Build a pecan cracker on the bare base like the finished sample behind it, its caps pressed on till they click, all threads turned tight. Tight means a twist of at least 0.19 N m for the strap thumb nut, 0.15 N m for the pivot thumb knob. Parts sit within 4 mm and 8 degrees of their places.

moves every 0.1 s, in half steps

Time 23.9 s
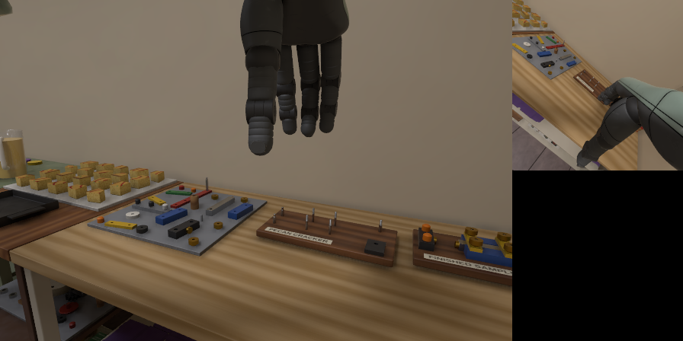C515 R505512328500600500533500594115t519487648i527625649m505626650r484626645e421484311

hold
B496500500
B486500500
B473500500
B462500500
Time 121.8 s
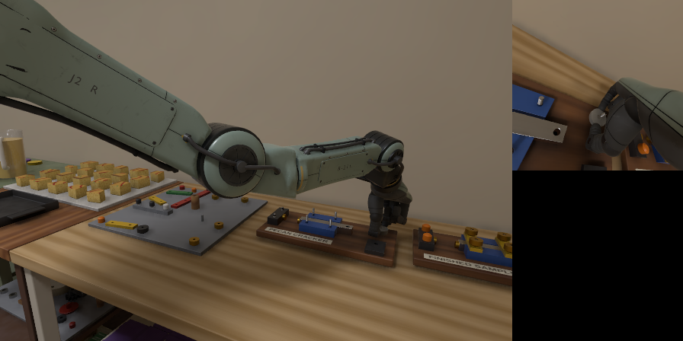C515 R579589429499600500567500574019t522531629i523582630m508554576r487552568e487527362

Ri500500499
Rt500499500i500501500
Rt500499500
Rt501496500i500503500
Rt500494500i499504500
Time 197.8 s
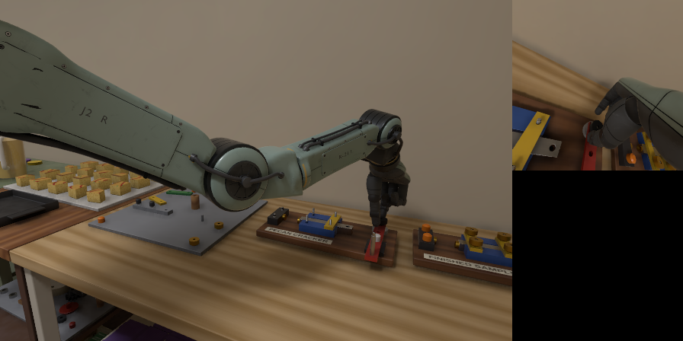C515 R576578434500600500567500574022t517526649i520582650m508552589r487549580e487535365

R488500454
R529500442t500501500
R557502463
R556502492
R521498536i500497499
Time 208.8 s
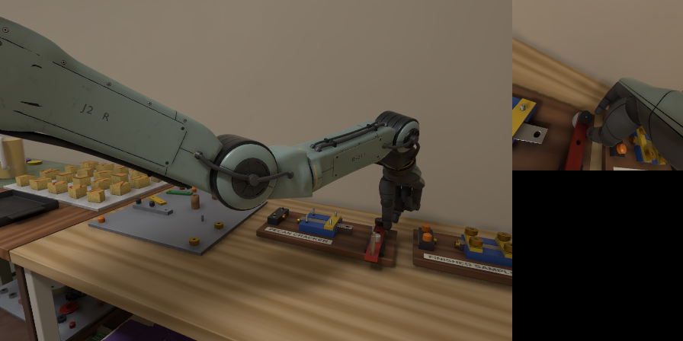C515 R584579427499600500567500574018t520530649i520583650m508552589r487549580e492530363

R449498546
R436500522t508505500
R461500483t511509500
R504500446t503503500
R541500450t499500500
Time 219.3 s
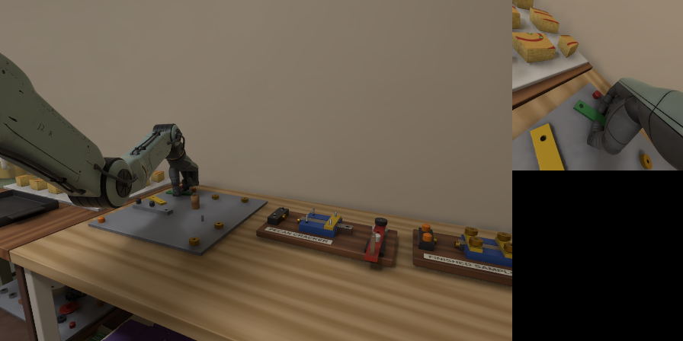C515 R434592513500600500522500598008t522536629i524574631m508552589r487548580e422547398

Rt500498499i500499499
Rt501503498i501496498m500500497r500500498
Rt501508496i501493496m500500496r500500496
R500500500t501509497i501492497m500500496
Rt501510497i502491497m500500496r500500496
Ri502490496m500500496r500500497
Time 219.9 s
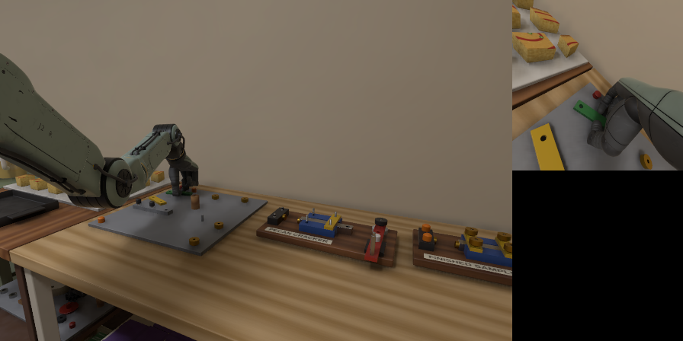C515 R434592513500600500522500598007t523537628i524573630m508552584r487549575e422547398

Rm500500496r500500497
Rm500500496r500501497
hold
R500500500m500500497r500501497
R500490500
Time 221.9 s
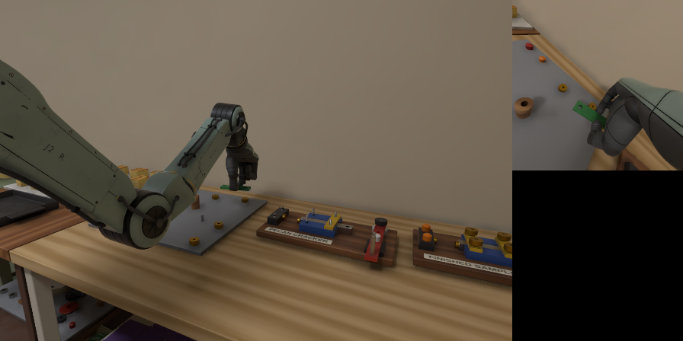C515 R489576476500600501533500594007t523537629i524573631m508554576r486551568e446558379

R587500442500504500500
R590500442500506500500
R590500442497506500500
R588500440497506500500
R587500442500506500500
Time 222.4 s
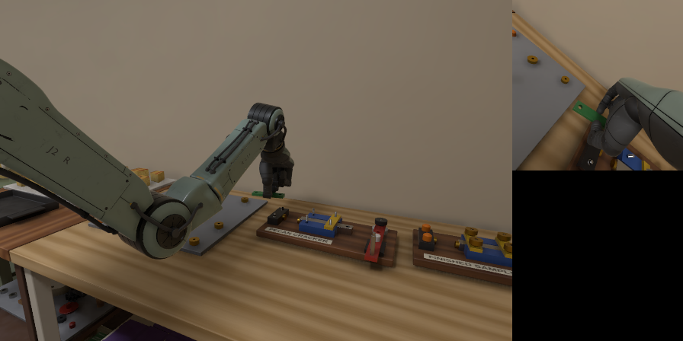C515 R514576459500600500537500593007t523537629i524573631m508554576r486551568e457558372

R590500442500506500500
R590498442499506499500
R590498442500506497500
R587500442501504499500
R587500442500504500500
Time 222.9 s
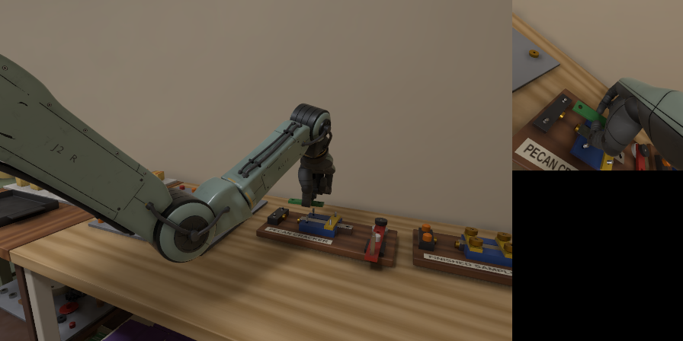C515 R539576443500600500542500591007t523537629i524573631m508554576r486551568e469554364

R590498442500506500500
R588500440499506499500
R586500443499506499500
R577500449
R559504460501504499500
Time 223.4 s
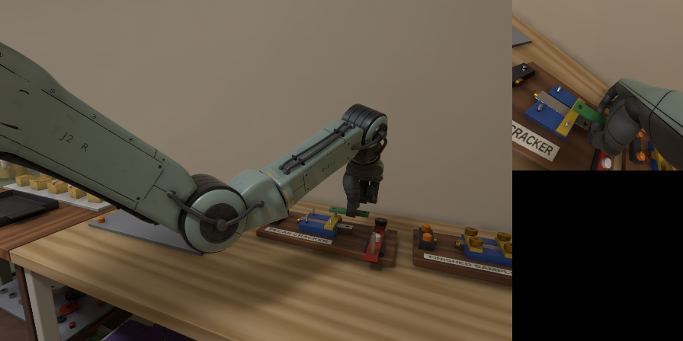C515 R562576427499600500546501589007t523537629i524573631m508554576r486551568e482546358

R537510475
R519516488
R506520497
R500518500
R499514501
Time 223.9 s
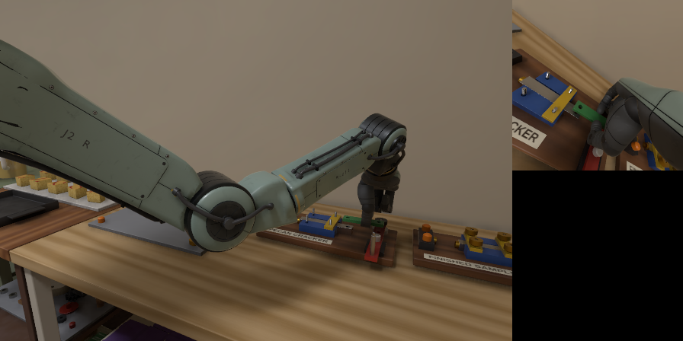C515 R568581423500600500547500588007t523537629i524573631m508554576r486551568e484545356

hold
hold
hold
hold
R501504499501500501500
R501508499502500504500
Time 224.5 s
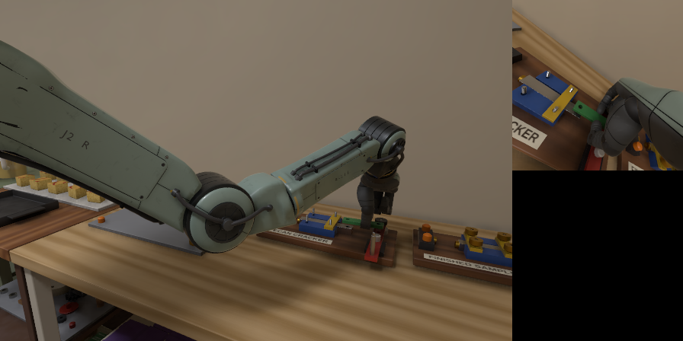C515 R568582423500600501547500588007t523537629i524573631m508554576r486551568e484545356

R501510499
R501510499501498501500
R500510500
R500506500500500500500
hold
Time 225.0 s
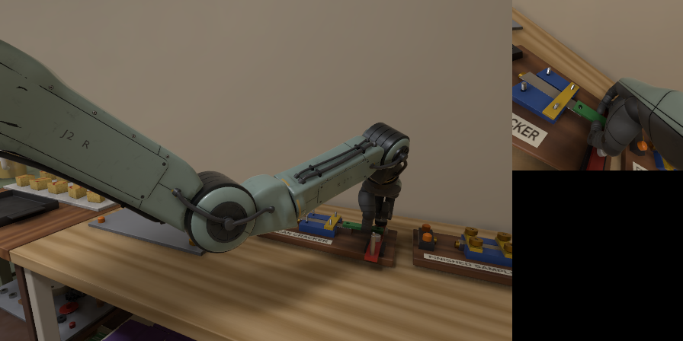C515 R568584423498600501546500589007t523537629i524573631m508554576r486551568e484545356

hold
hold
Rt500505498i500495498
Rt500500501i500499500
Rt500499500i500501500
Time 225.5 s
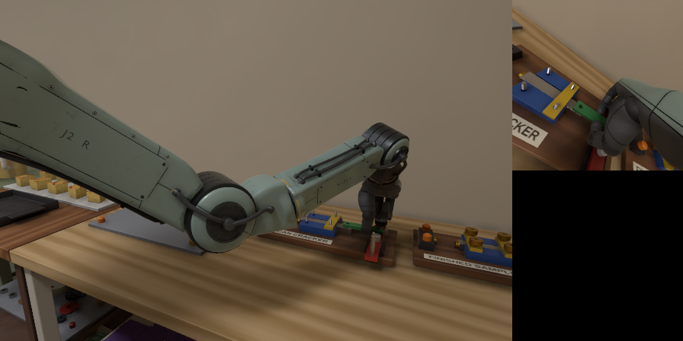C515 R568584423498600501546500589008t522536629i524573631m508554576r486551568e484545356

Rt500499500
Rt500499499i500501499
Rt500498500i500501500
Rt501495502i500505500
Rt500496500i500504500
R500500500t500499500i499504500m500499505r500499504
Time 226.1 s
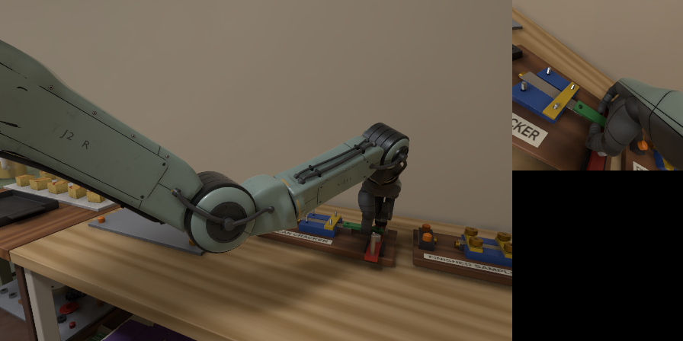C515 R568585423498600501546500589014t523532630i524577631m508554576r486551568e484545356

Rm500499507r500499506
Rt500502500m500500507r500499506
Rm500500507r500499507
Rm500500506r500499506
Rm500500505
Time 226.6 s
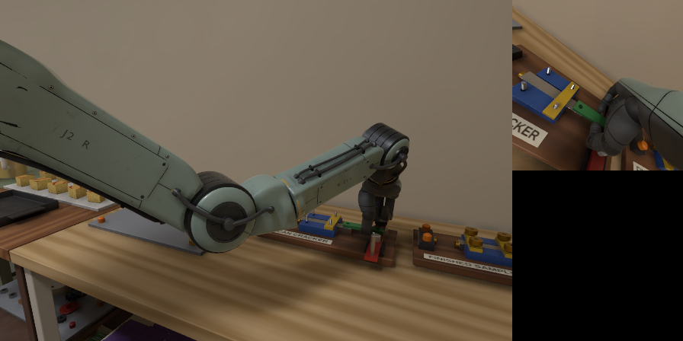C515 R568585423498600501546500589014t523533629i523580631m508552587r487549578e484545356

hold
R500494500
R500486500
R499476501
R496468502
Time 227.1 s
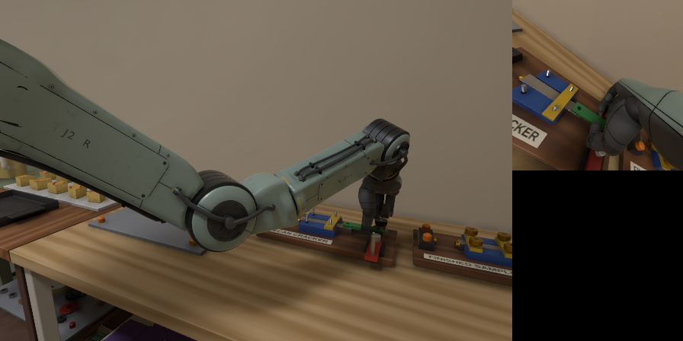C515 R568582423498600501546500589014t523533629i523580631m508553589r487548579e484545356

R483468512
R466476525
R445488542
R427496558
R416500564
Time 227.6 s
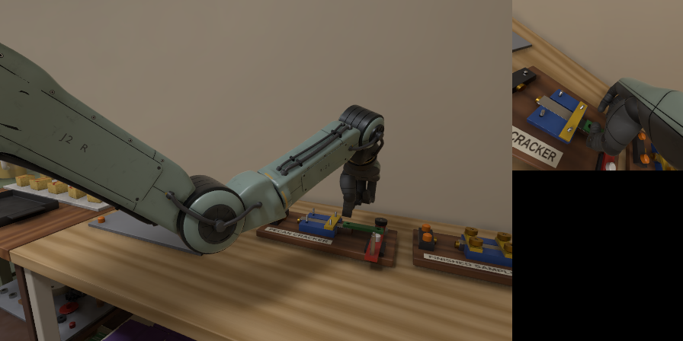C515 R556576432498600501546500589014t523533629i523580631m508553589r487548579e478548360

R413500567
R413500567
R415500565
R413500567
R412502565
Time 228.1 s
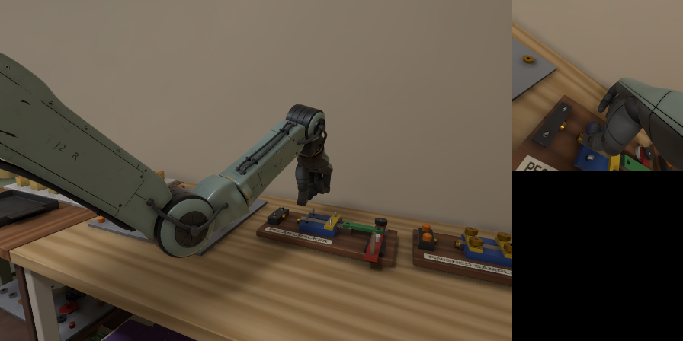C515 R533576451498600501547500589014t523533629i523580631m508553589r487548579e466554368

R413500567
R413500567
R413500567
R413500564
R415500565
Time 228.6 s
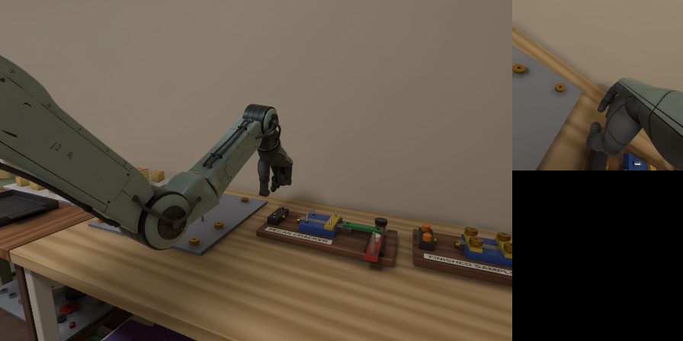C515 R511576467498600501546500589014t523533629i523580631m508553589r487548579e454556377

R413500567
R413500567
R415498565
R415498565499500499500
R413500567
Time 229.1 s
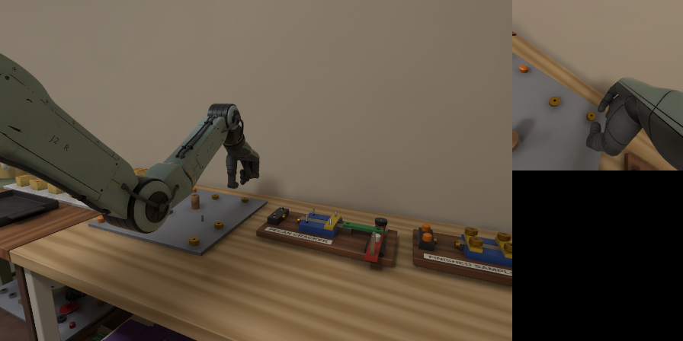C515 R485576488498600500547501589014t523533629i523580631m508553589r487548579e443553387

R412500565
R413498564
R415500565
R413498567501500499500
R415500565
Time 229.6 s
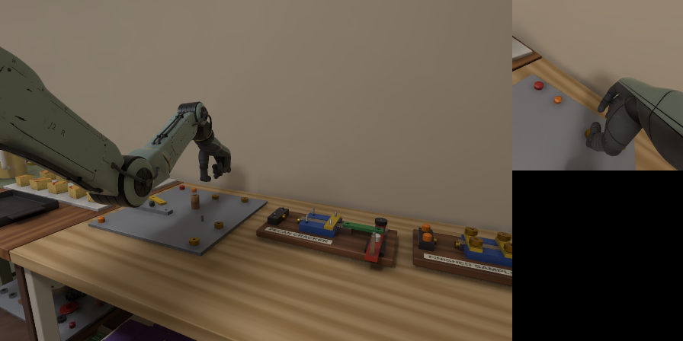C515 R461576507499600500547501588014t523533629i523580631m508553589r487548579e432545398

R417506562
R430514552
R449524537
R471534522
R490538510
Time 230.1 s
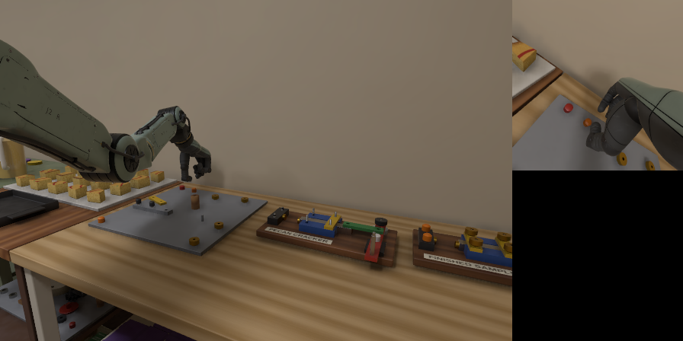C515 R444581519500600499547501588014t523533629i523580631m508553589r487548579e423536406

R499534501
R501524499501498499500
R501514499
R500506500
hold
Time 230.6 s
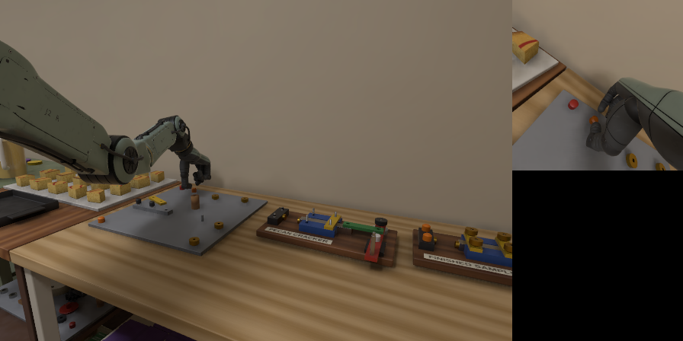C515 R444587519500600500546500589014t523533629i523580631m508553589r487548579e423537405

hold
R500506500
R500514500
R500518500
R500516500
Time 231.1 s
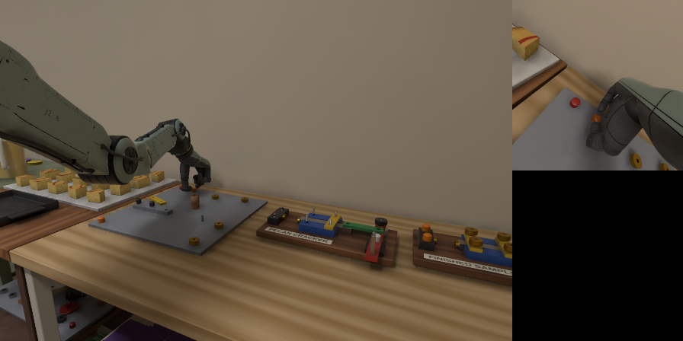C515 R444590520500600500546500589014t523533629i523580631m508553589r487548579e423537405

R501514499
R501510499
R500504500
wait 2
Rt500503500i501496500
Rt500505500i501495500
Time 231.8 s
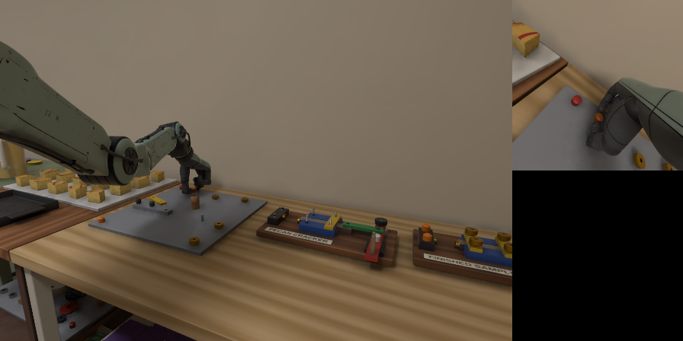C515 R444592520500600500546500589011t523535629i524578631m508553589r487548579e423537405

Ri501495500
Ri500495500
Ri500495500
Rt499501499i500495500
Rt500499499i500499499
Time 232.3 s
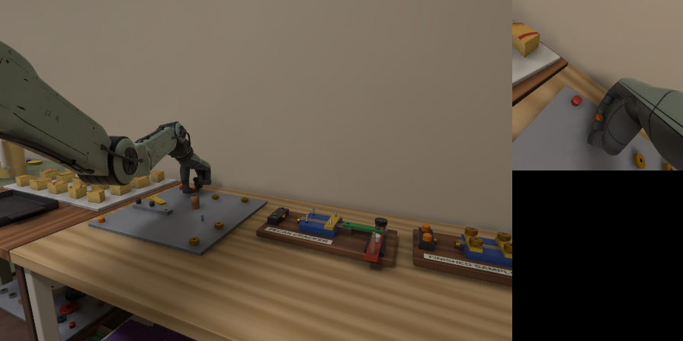C515 R444592520500600500546500589006t522537629i524571631m508553589r487548579e423537405

Rt501503498i501497498m500500497r500500498
Rt501506497i501495497m500500496r500500496
Rm500500496
Rt500507498i501493498m500500496r500500497
R500500500m500500496r500500497
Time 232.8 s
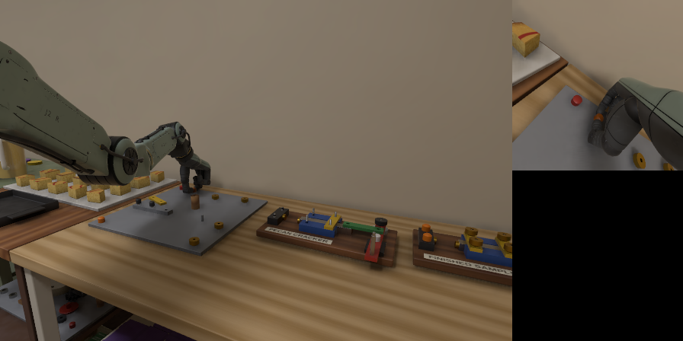C515 R444592520500600500546500589004t522539628i524570630m508553584r487549575e423537405

Rt501507498i501493497m500500496r500500497
Rm500500496r500501497
Rm500500496r500501497
R500494500
R501484499m500501497r500501497
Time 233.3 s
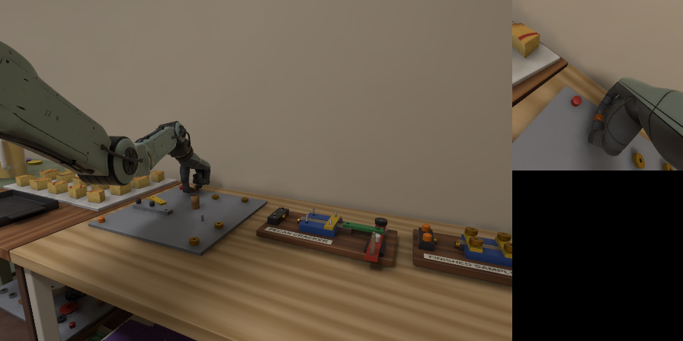C515 R444591520500600500546500589004t522539628i524570631m508553578r487550570e423537405

R508470494
R521456484500496500500
R537450469500492500500r500502499
R558452453499490501500
R572464441499486501500
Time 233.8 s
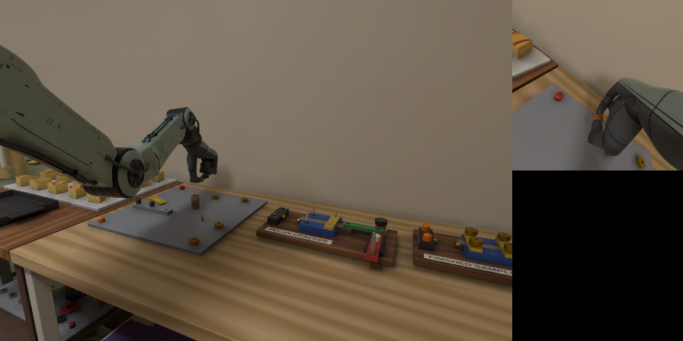C515 R452580513500600501541499591004t522539628i524570631m508554576r487552568e428542401

R580480435499484501500
R581492433499484501500
R583498435497484500500
R584502433497484500500
R583502432500484500500
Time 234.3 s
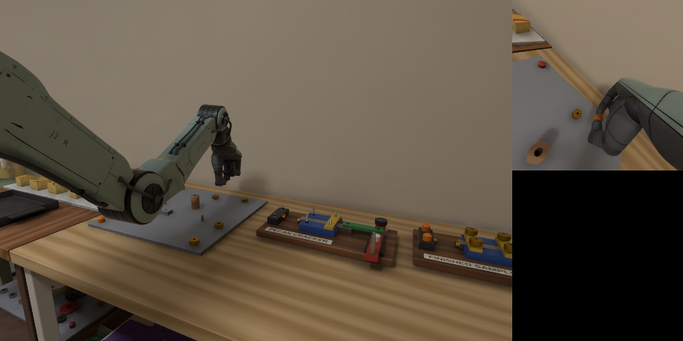C515 R476577493500600500525500597004t522539628i524570631m508554576r487552567e440551390

R581500433500484500500
R581500433499484501500
R581500433499484501500
R583500435499484501500
R583500435499484499500
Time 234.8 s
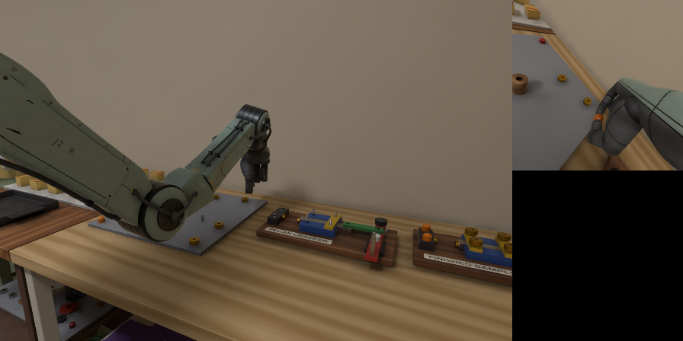C515 R498577474500600501510499600004t522539628i524570631m508554576r487552567e453554380

R581500433499486499500
R576500436499486501500
R574500441499486501500
R563500450500488500500
R543502466500492500500
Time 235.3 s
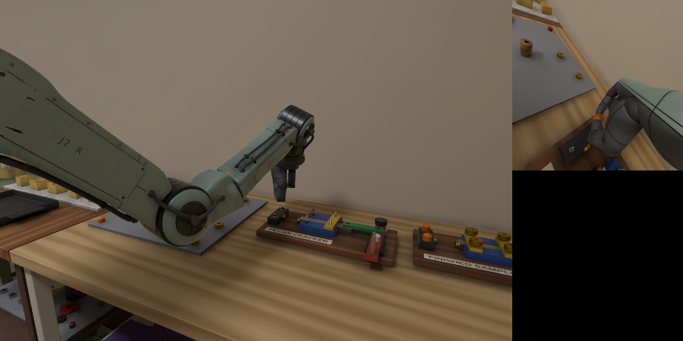C515 R517578458500600501497499600004t522539628i524570631m508554576r487552567e465552372

R523504481499496499500
R508510491
R501510499
R499508501
R499506501
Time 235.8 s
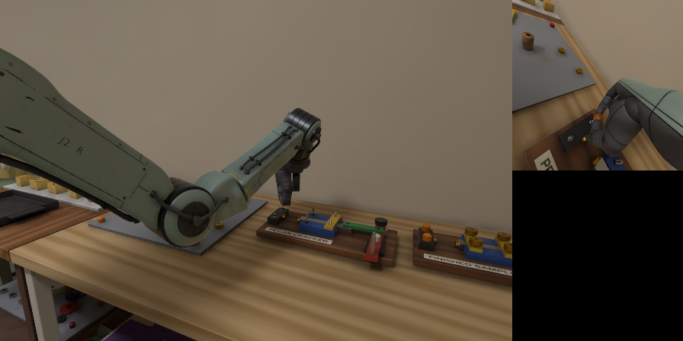C515 R519580456500600500496500600004t522539628i524570631m508554576r487552567e467551371

hold
R500500500
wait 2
R500504500
R500510500500498503500
R499516499
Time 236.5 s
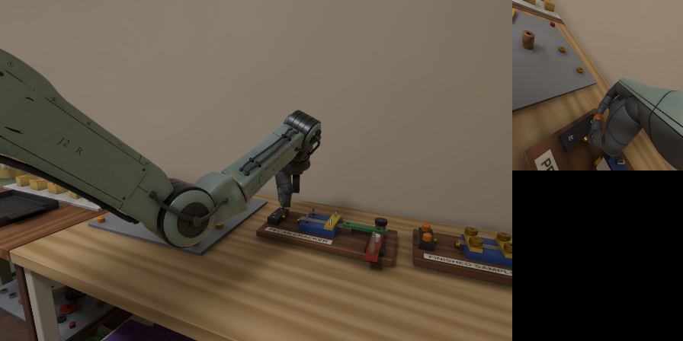C515 R519581456499600500495500600004t522539628i524570631m508554576r487552567e467552371

R499514499
R499512499
R500508500
hold
hold
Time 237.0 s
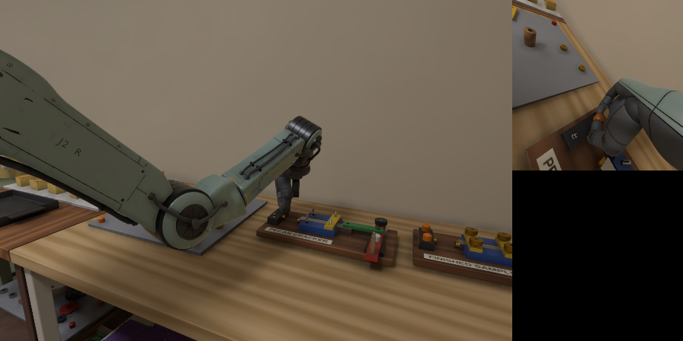C515 R519584456499600500495500600004t522539628i524570631m508554576r487552567e466552370

hold
Rt501503499i501496498
Rt499500500i500499500
Rt500499500i500501500
hold
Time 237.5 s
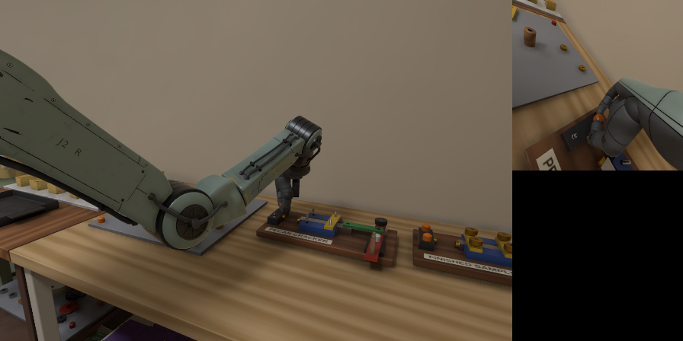C515 R519584456499600500495500600006t522537629i524571631m508554576r487552567e466552370

Rt500499500i500501500
Ri500501500
Rt500495500i499505500
hold
Rt500498500i499504500m500499503r500499503
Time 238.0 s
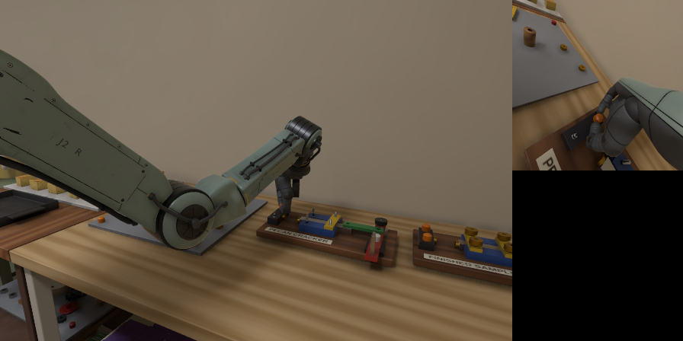C515 R519584456499600500495500600014t522532629i523576631m508554576r487552568e466552370

Rt500501500m500500507r500498506
Rt500503500m500500507r500499506
Rt500502500m500500507r500499506
Rm500499506r500499505
Rm500499505r500498505
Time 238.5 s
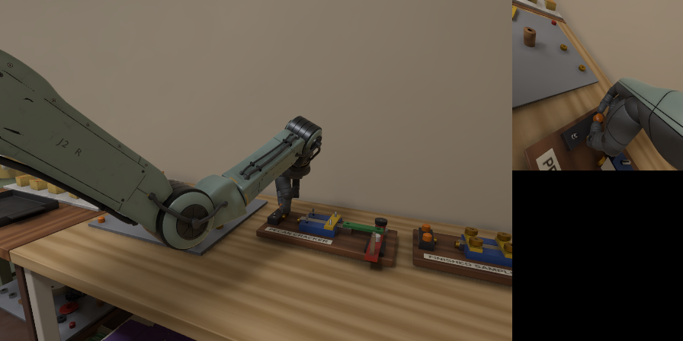C515 R519584456499600500495500600011t522535629i523577631m508552587r487549577e466552370

hold
R500496500t500498500i500502499
R500488500
R500478500i500502500
R500472500
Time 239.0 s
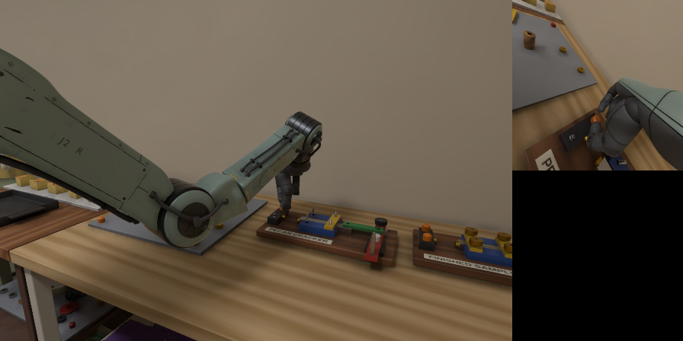C515 R519581456499600500495500600014t522533629i523580630m508552589r487548579e467552371

R493474499
R482484499
R459492497
R429498497
R406500495
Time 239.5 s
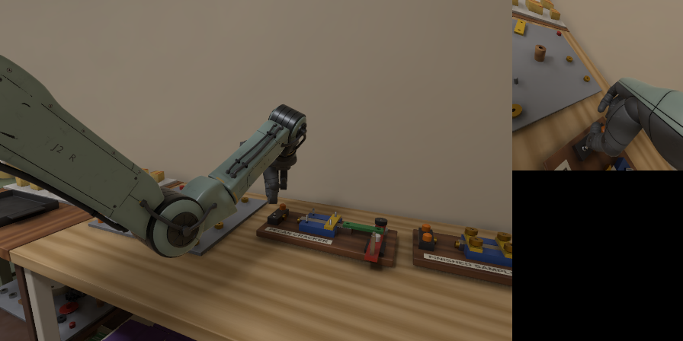C515 R508577456499600500495500600014t522533629i523580631m508552589r487548579e462555370

R395500495
R392500495
R389500495
R391502494
R391502494
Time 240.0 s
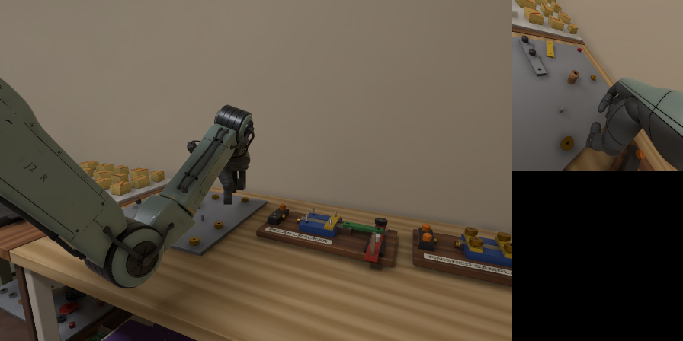C515 R477577455500600500496500600014t522533629i523580631m508552589r487548579e445567366

R389500495
R389500495
R392500495
R392500495
R391500494
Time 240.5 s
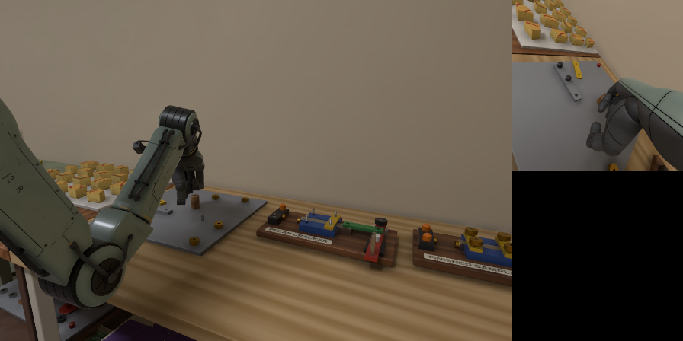C515 R450577454499600500496500600014t522533629i523580631m508552589r487548579e430573361

R391500494
R391500494500500500500
R391500497
R392500495
R392500495
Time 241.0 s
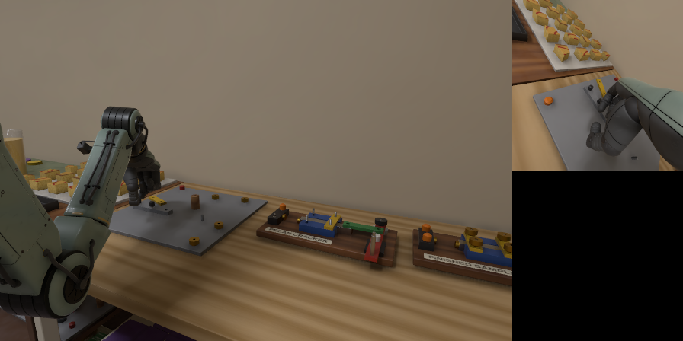C515 R417577452500600500496500600014t522533629i523580631m508552589r487548579e417576358

R394502494
R395504495
R411510496
R435522497
R463532498
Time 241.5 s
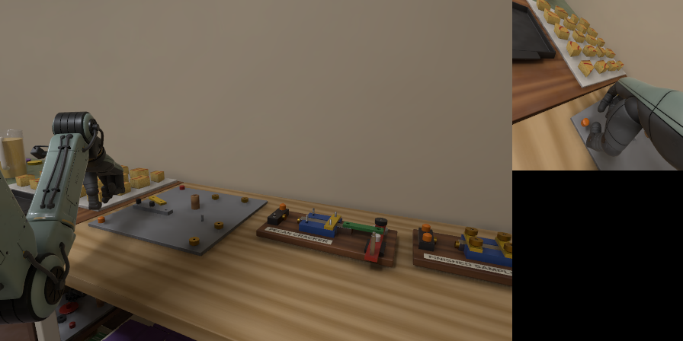C515 R393581451500600500496500600014t522533629i523580631m508552589r487548579e408577355

R484536499
R496530499
R501522499
R503514500
hold
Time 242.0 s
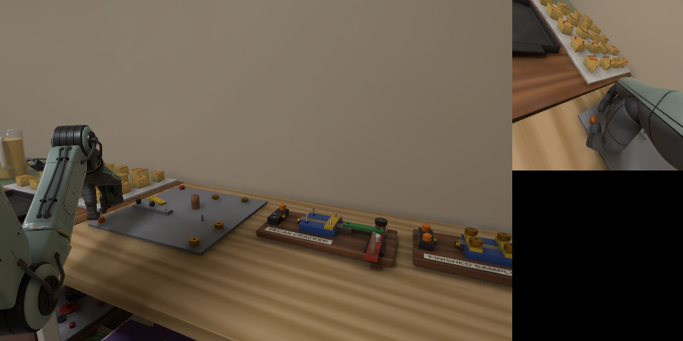C515 R392587451500600500496500600014t522533629i523580631m508552589r487548579e408578351

hold
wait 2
R500506500
R500514500
R500518500
R500518500
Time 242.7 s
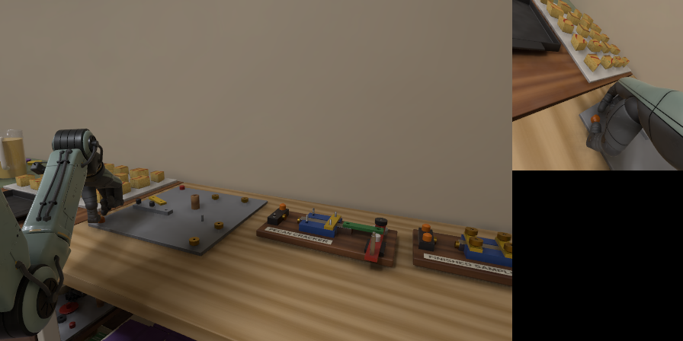C515 R392590451500600500496500600014t522533629i523580631m508552589r487548579e409579349

R500516500
R500510500
R500504500
hold
hold
Rt500503500i500496500
